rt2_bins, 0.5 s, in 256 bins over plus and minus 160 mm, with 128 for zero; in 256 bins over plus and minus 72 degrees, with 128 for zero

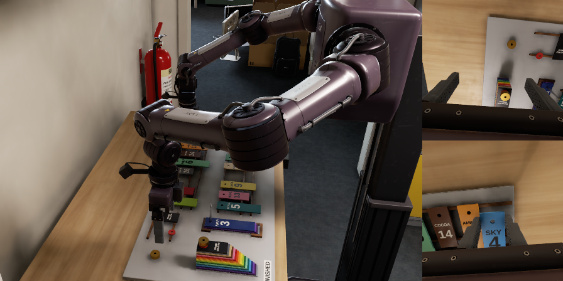R 544 -423 802, 0 0 -100, 1 -100 0, 39. L 467 265 935, 0 0 -100, 2 -100 0, 110. Base. Camera 262 1047 1632, 11 -86 -50, -99 -14 3

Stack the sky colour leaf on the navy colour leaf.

0 99 215 145 131 130 128 178 128 128 128 128 128 128 0 128 128 128
